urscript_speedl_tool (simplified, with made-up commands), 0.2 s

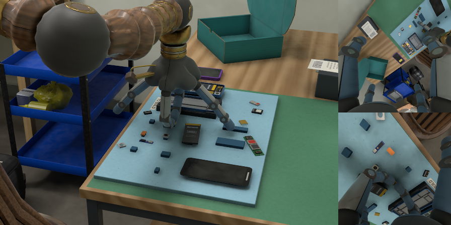R 14 610 1091, 0 100 0, 27 0 96, 5, tips 0 -13 163, 143 0 160, 0 12 163, -143 0 160. L 231 180 1305, 0 100 0, -22 0 -98, 195, tips 0 110 179, 110 0 179, 0 -110 179, -110 0 179. Camera 629, 0 47 88, 100 -1 0

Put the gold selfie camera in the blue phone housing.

right: speedl(in_tool([0.000, 0.000, 0.000, 0.00, 0.00, 0.00]), a=5)
right: rq_move(251)
right: set_thumb([0.000, 0.000, 0.000])
right: set_index([-0.005, 0.000, 0.004])
right: set_middle([0.000, 0.000, 0.000])
right: set_ring([0.005, 0.000, 0.004])
left: speedl(in_tool([0.000, 0.000, 0.000, 0.00, 0.00, 0.00]), a=5)
left: rq_move(0)
left: set_thumb([0.000, 0.000, 0.000])
left: set_index([0.000, 0.000, 0.000])
left: set_middle([0.000, 0.000, 0.000])
left: set_ring([0.000, 0.000, 0.000])
